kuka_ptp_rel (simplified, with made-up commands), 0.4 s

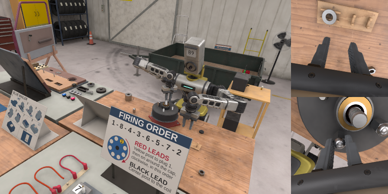R joints 127 37 -96 134 -57 82 43, 249 -97 164, -1 0 -100, 77 -64 -1, 22. L joints 104 37 -89 94 -78 98 -123, 459 150 150, 0 -1 -100, 2 100 -1, 36. Torso joints 321. Base. Camera 1434 422 865, -75 -46 -47, -55 83 6

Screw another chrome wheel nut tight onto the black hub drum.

R: PTP_REL {A1 8.17, A2 -1.18, A3 -8.07, A4 0.30, A5 3.09, A6 -6.15, A7 46.51}
R: GRIP(0.0)
L: PTP_REL {A1 -0.12, A2 0.04, A3 -0.06, A4 0.05, A5 -0.09, A6 -0.13, A7 -0.02}
SET_torso({t1 1.1})
